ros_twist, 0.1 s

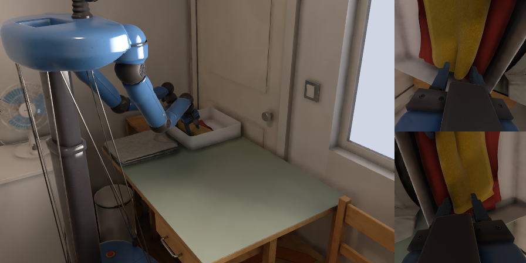R 642 42 77, 37 17 -91, 92 -23 33, 50. L 678 186 78, 32 -8 -94, -92 23 -33, 50. Base. Camera -733 -1392 949, 64 65 -41, 71 -71 -2

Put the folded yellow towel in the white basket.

right_twist: {linear: {x: -0.032, y: 0.006, z: 0.140}, angular: {x: 0.00, y: 0.00, z: 0.00}}
right_gripper: {position: 0.050}
left_twist: {linear: {x: -0.031, y: 0.007, z: 0.140}, angular: {x: 0.00, y: 0.00, z: 0.00}}
left_gripper: {position: 0.050}
cmd_vel: {linear: {x: 0.000, y: 0.000}, angular: {z: 0.00}}
